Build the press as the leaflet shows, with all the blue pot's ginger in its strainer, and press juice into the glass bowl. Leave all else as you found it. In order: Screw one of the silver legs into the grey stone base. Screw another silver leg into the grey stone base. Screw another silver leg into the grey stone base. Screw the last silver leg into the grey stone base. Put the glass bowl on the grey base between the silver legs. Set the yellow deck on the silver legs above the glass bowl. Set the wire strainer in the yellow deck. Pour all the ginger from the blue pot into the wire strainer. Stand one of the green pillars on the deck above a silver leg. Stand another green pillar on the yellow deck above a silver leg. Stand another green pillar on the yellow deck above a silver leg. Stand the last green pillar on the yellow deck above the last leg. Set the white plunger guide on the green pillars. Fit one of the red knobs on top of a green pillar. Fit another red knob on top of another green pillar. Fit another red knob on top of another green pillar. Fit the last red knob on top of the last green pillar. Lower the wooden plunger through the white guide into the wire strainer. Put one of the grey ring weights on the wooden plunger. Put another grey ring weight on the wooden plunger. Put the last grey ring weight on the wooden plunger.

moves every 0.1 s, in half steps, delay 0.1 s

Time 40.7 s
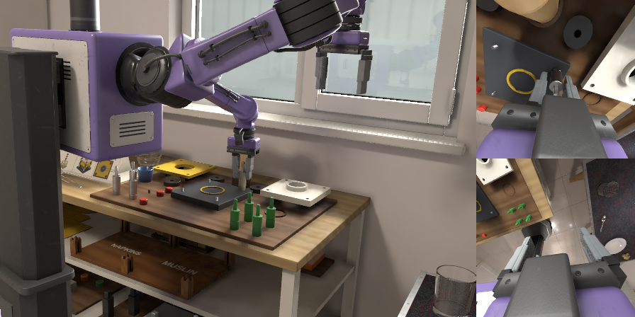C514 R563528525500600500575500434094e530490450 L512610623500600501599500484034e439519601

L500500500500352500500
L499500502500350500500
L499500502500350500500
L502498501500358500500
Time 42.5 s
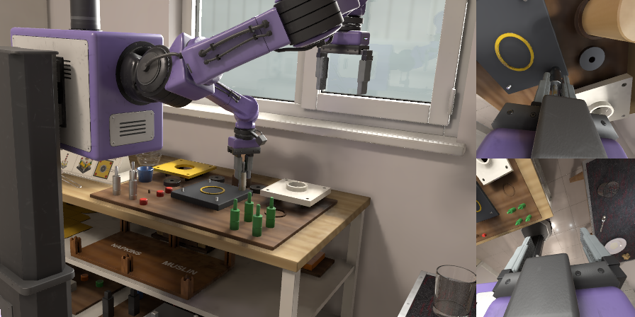C514 R563528525500600500575500434094e530490450 L512610623500600501598500520024e439519601

L497500501500650500500
Re500498500 L497500501498650499500e487514518
L497500501498650499500
L496500502498650499500
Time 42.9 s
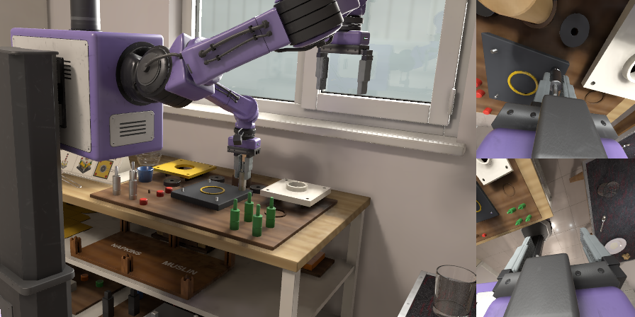C514 R563528525500600500575500434094e530489450 L512610623501600501579500438024e437521603

L496500502498650499500
L496500502498648499500
L496500502498648499500
L496500502500650500500e493522512
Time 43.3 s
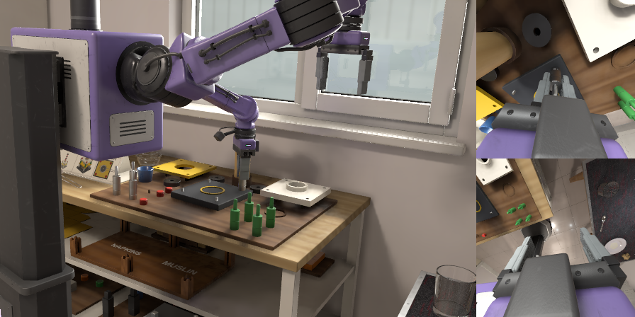C514 R563528525500600500575500434094e530489450 L512610623501600500505500400024e436523605

L496500502499650502500
L498500503499650502500
L498500503499650502500
L498500503499650502500
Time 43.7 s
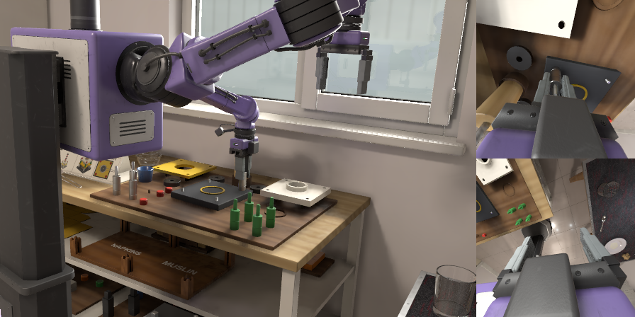C514 R563528525500600500575500434094e530489450 L512610623500600500428500431024e435526606

L498500503499650502500
L498500503499648502500
L498500503499648502500e496518500
L498500503500648500500
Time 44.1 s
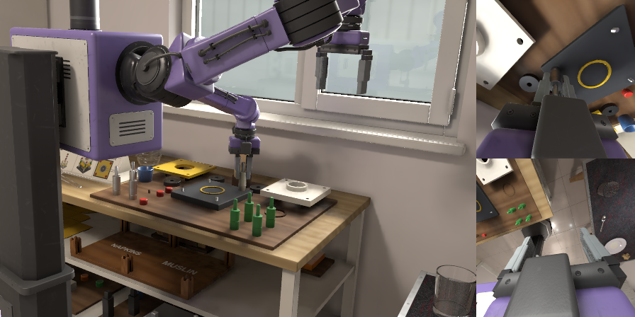C514 R563527525500600500575500434094e530489450 L512610623500600500400500510024e435528606

L498500503500650500500
L498502503500650500500
L499502502500642500500
L499500502500602500500
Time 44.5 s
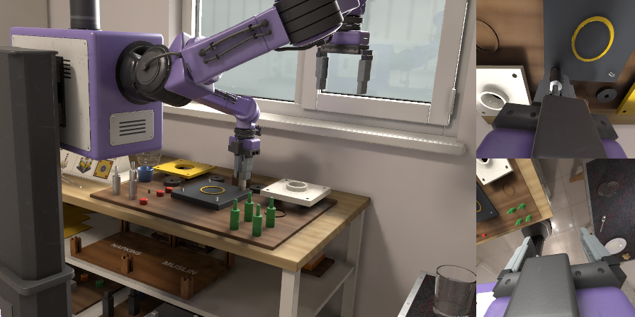C514 R563528525500600500575500434094e530489450 L512610623500600500442500582024e434530606

L499500502500556500510
hold
hold
hold
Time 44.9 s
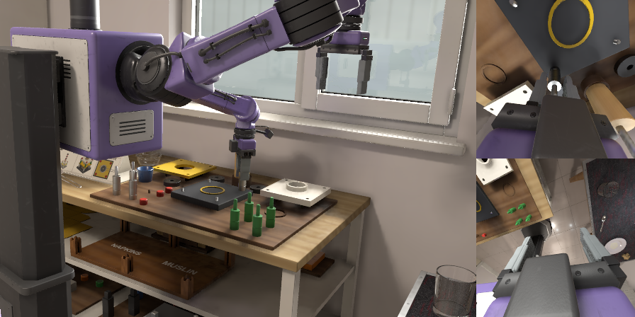C514 R563528525500600500575500434094e530489450 L512610624500600500473500596034e434530607

L501500498
hold
hold
hold
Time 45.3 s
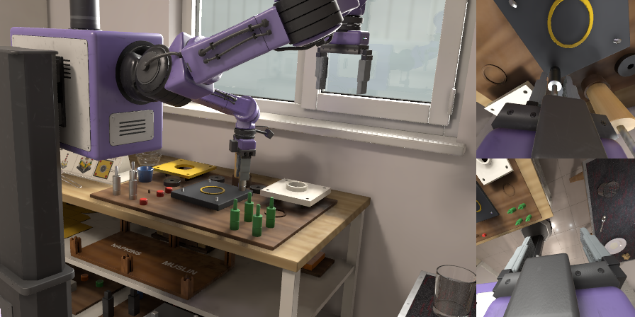C514 R563528525500600500575500434094e530489450 L512610624500600500473500596034e434530606

L499500502500452500500e502506501
L499500502502404501500
L499500502502368501500
L500500500500356500500
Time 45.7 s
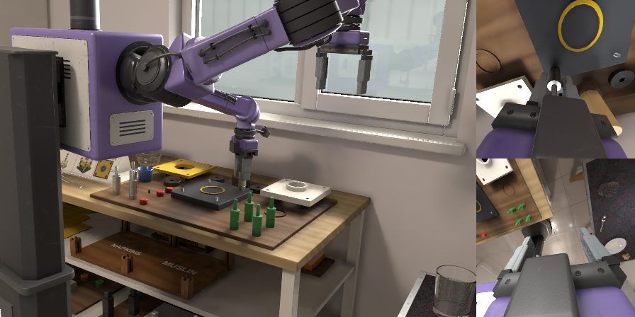C514 R563528525500600500575500434094e530489450 L512610624499600500445499583034e434530606

L500498500500352500500
L497500501500352500500
L497500501500350500500e504490500
L497500501500350500500
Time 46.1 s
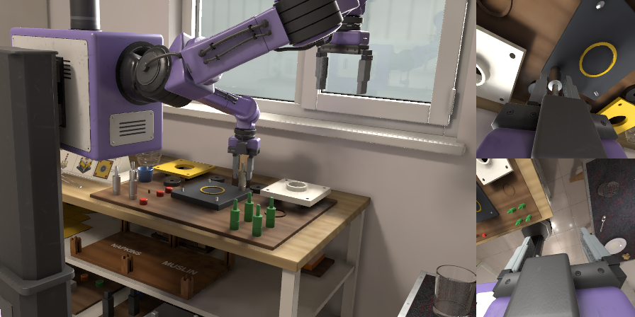C514 R563528525500600500575500434094e530489450 L512610624500600500400500503034e435528606

L497500501500350500500
L500498500500350500500
L500498500499352502500e503490495
L499498497499352502500
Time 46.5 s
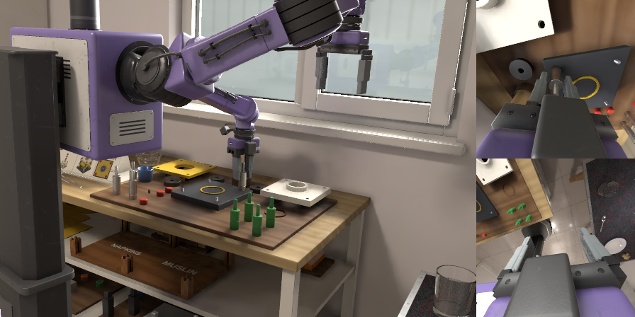C514 R563528525500600500575500434094e530489450 L512610624500600500432500426034e435525605

L498500499500350500500
L498500499500350500500
L498500499500350500500e504488498
L500500500500350500500
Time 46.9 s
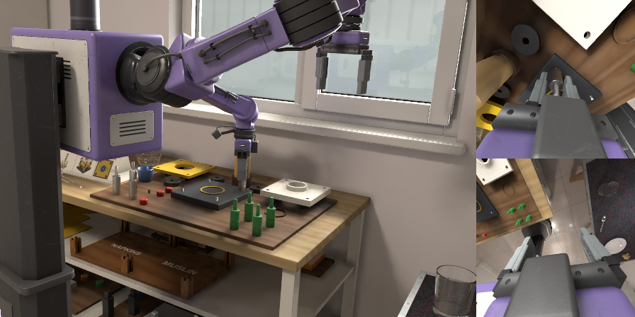C514 R563528525500600500575500434094e530489450 L512610624501600500512500401034e436523605

L500500500500350500500
L500500500500350500500
L500500500500350500500
L500498500500352500500
